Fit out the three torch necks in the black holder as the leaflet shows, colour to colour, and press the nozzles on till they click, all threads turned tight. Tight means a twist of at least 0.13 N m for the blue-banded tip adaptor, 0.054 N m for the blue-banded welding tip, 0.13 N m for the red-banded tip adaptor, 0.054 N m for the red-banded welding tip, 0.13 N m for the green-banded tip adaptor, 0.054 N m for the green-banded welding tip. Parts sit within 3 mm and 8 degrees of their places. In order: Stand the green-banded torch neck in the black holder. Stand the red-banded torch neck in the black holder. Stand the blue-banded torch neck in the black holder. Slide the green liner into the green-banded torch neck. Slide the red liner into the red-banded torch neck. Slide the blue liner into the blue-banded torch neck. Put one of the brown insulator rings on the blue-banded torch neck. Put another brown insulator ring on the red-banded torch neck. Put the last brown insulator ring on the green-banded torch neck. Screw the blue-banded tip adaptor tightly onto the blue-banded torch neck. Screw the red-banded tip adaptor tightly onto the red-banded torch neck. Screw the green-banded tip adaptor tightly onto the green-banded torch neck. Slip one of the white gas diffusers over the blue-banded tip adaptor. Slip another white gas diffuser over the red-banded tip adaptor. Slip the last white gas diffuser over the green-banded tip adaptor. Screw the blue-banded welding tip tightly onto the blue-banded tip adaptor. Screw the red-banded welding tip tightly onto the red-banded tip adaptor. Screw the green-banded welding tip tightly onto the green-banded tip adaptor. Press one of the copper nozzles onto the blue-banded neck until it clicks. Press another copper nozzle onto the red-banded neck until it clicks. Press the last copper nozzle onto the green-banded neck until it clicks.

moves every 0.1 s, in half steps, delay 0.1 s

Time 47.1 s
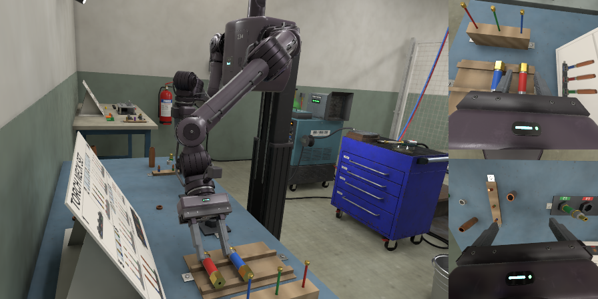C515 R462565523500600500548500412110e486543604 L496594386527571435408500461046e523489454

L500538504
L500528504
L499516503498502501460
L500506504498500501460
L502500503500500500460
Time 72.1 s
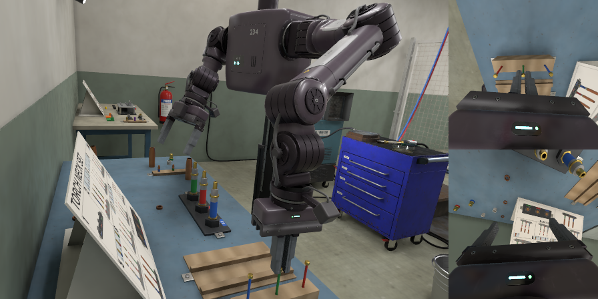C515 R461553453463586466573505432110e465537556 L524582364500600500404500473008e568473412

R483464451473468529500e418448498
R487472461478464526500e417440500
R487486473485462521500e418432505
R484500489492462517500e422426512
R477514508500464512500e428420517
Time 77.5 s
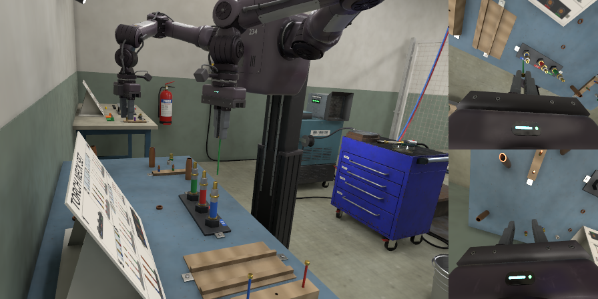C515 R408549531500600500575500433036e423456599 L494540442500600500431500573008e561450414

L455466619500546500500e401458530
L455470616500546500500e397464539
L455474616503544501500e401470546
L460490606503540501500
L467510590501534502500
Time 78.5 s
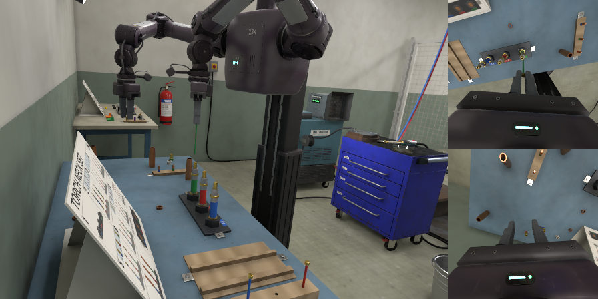C515 R408549531500600500575500433036e423456599 L477542486501600500492500600008e518441432

L504504500498502501500
L503500501
L503498501500500500500
hold
hold
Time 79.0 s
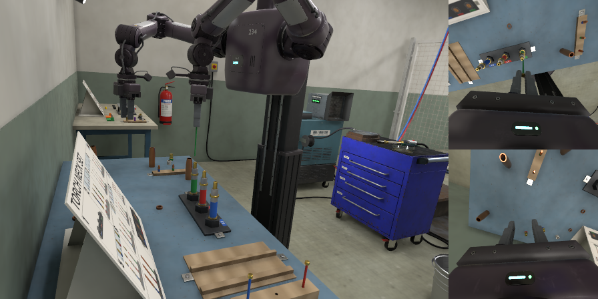C515 R408549531500600500575500433036e423456599 L477543486500600500493500600008e517442433

hold
hold
hold
R504498500 L505500497
R506498498
hold
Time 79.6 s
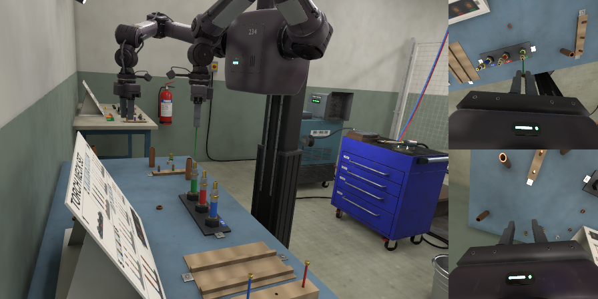C515 R408549531500600500575500433036e423456599 L477543486500600500493500600008e517442432

hold
hold
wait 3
L503514498
L505528497
L503528498
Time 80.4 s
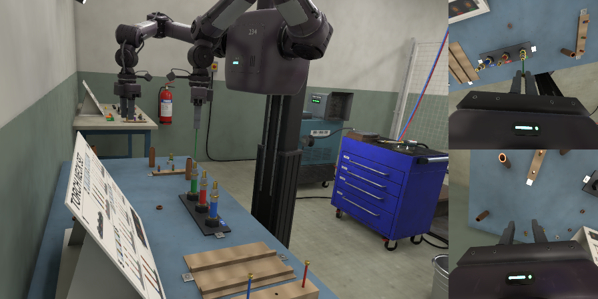C515 R408549531500600500575500433036e423456599 L477545485500600500493500600008e517443432

L502526499
L504538500e486518504
L504550500
L503558501
L502564499
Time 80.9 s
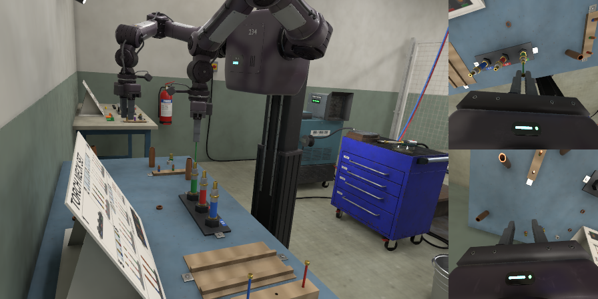C515 R408549531500600500575500433036e423456599 L477557485501600500493500600008e513448432

L502564499
L504556500
L504542500499500503500
L503526501
L503512501
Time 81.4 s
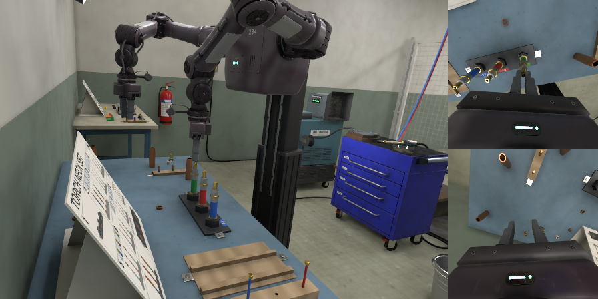C515 R408549531500600500575500433036e423456599 L477572485500600500493500600008e509459433

hold
hold
L502498499500500500512
hold
hold
hold
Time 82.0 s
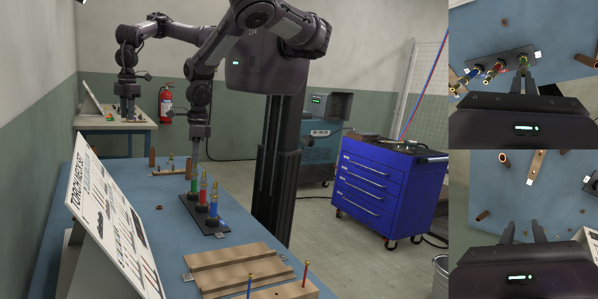C515 R408549531500600500575500433036e423456599 L477573485500600500493500600009e508460434

hold
hold
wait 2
L507482496500498500506
L510466486500492500500
L525466458500480500500e543472468
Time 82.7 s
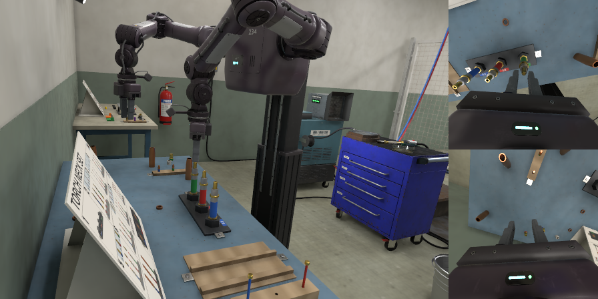C515 R408549531500600500575500433036e423456599 L478569484500600500490500600020e511457432

L544476427500470500500e569478452
L556486405500462500500e593486441
L562492392500456500500e616506436
L562494389500454500500e636530438
L565498390500454500500e638538453
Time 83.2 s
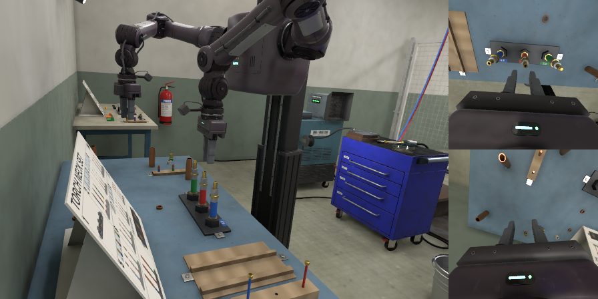C515 R408549531500600500575500433036e423456599 L490565461499600500459500591026e531455419

L565498390500454500500e634532472
L565498390500454500500e630532489
L564498388499454498500
L564496388499454498500
L562496389500456500500
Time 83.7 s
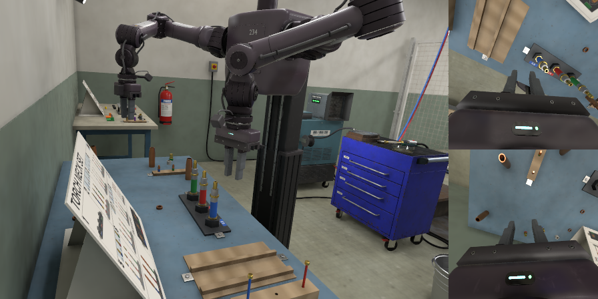C515 R409549531500600500575500433036e423456599 L507565430500600500423500564026e569464412

R501498502 L561498390500456500500
L562498389499454498500
L562496392499454498500
L562496392497454499500e526502512
L561498390497454499500e513498506
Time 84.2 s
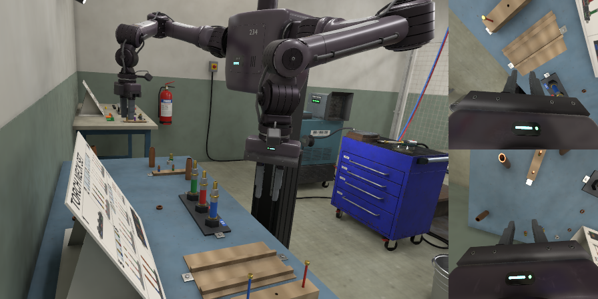C515 R409549531500600500575500433036e423456599 L524564399500600501403500526026e589468417

L558502394498456501500e500500500
L555508404500460500500
L545516422499466498500
L532522442497474499500
L518522469497482499500
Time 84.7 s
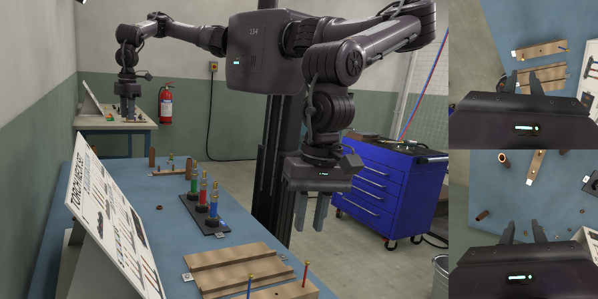C515 R409549531500600500575500433036e423456599 L538567372500600501401500488026e590468417

L508520490499488498500
L503512501500494500500
hold
hold
hold
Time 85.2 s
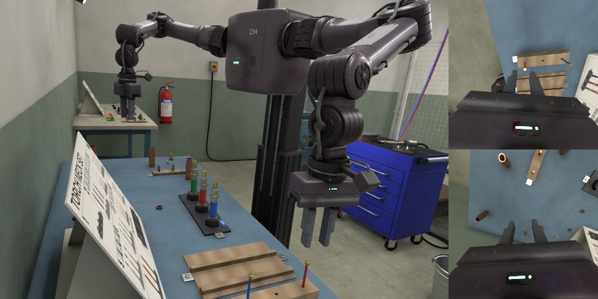C515 R409549531500600500575500433036e423456599 L540571369500600501402500480026e587469416

hold
hold
hold
L497496507
hold
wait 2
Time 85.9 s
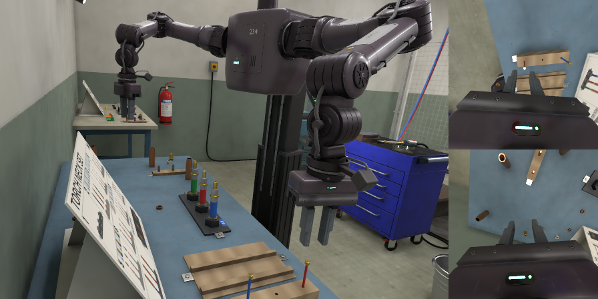C515 R409549531500600500575500433036e423456599 L539571369500600500402500480026e587469416

L496516505
L494534506
L494540506
L494536506
L496528505
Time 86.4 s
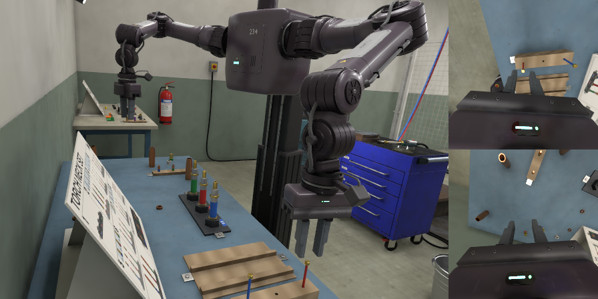C515 R408549531500600500575500433036e423456599 L538578370500600501402500480026e584470415

L500518504498500501474
L502508503
hold
hold
hold
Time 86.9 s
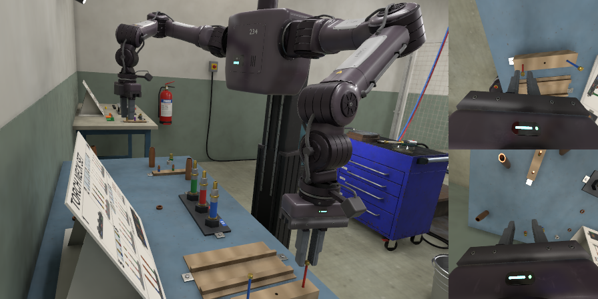C515 R409549531500600500575500433036e423456599 L538582370500600500402500480009e583472415

hold
hold
hold
L499472503
L499448503
L502432503
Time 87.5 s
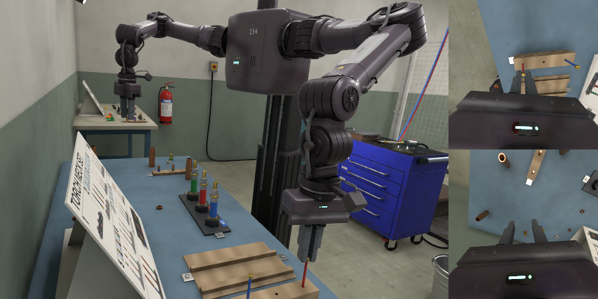C515 R408549531500600500575500433036e423456599 L538578370500600500402500480008e584471415

L500426507502502499500
L490422518502514499500
L480424536499526498500
L467434564500534500500
L452446589502540499500
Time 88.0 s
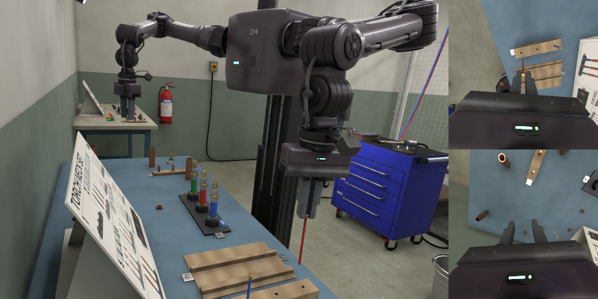C515 R409549531500600500575500433036e423456599 L535558376500600499400500494008e591468418

L444456602502544499500
L439466610500544500500
L439472612500544500500
L439476612502546499500e459478484
L437476613503546501500e443470481
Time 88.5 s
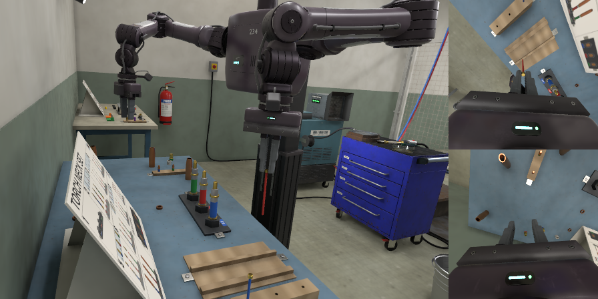C515 R408549531500600500575500433036e423456599 L519548404500600499406501535008e591466418

L437476613503544501500e432460482
L438476615503544501500e419448485
L439476612500544500500e410444488
L439476612500544500500e398444496
L439476612503544501500e392438509
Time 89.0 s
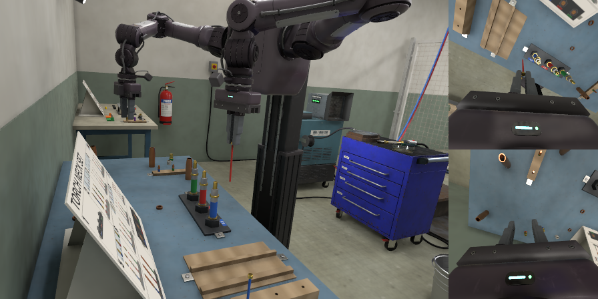C515 R408549531500600500575500433036e423456599 L502542435500600499430501571008e572455414

L439480610503544501500
L445488604503542501500
L455500586503534501500
L465512565501526502500
L480520539501518502500
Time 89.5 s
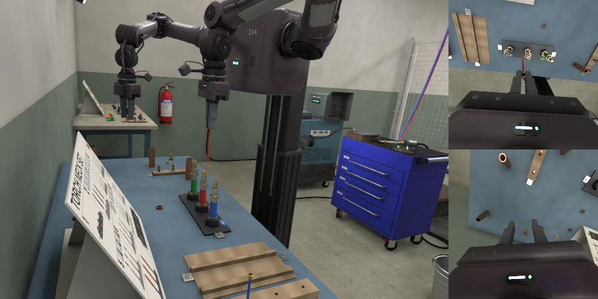C515 R408549531500600500575500433036e423456599 L487539462500600500461500592008e544444418

L495522515500512500500e473506505
L502514503e489500502
hold
hold
hold
